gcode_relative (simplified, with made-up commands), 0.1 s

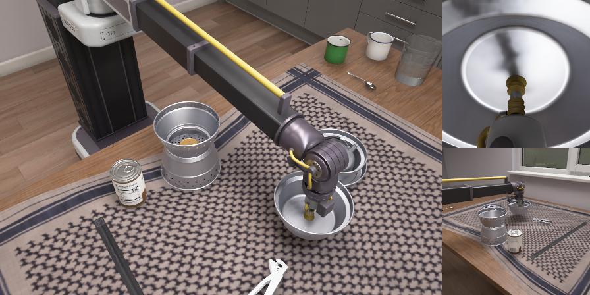R 1066 -28 56, 0 0 -100, 0 100 0, 0. Camera 1306 -492 774, -54 45 -71, 64 77 0

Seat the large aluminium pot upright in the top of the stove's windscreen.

G91 G1 X-1.7 Y-0.4 Z5.8
